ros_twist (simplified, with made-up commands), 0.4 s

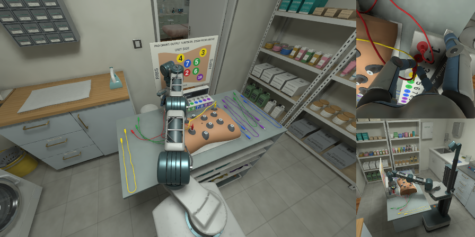R 689 -117 987, -6 -12 -99, 86 -50 1, 6, tips 0 -12 157, 97 0 156, 0 13 157, -97 0 156. Base. Camera 15 132 1570, 65 -27 -71, -38 -93 0

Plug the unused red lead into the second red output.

twist: {linear: {x: 0.015, y: 0.025, z: 0.018}, angular: {x: 0.00, y: 0.00, z: 0.00}}
gripper: {position: 0.000}
thumb: {thumb_x: 0.000, thumb_y: 0.000, thumb_z: 0.000}
index: {index_x: 0.000, index_y: 0.000, index_z: 0.000}
middle: {middle_x: 0.000, middle_y: 0.000, middle_z: 0.000}
ring: {ring_x: 0.000, ring_y: 0.000, ring_z: 0.000}
cmd_vel: {linear: {x: 0.000, y: 0.000}, angular: {z: 0.000}}
